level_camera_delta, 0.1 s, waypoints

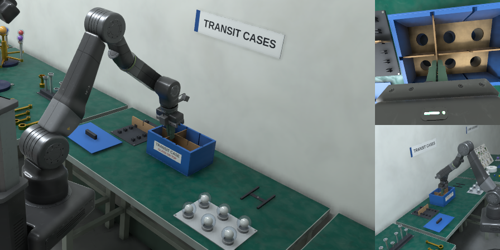R 23 829 1579, 13 98 15, 75 0 -66, 2. Base. Camera 1729, 5 44 90, 99 -11 0

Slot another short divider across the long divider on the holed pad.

R500500500500500500512 B500500500
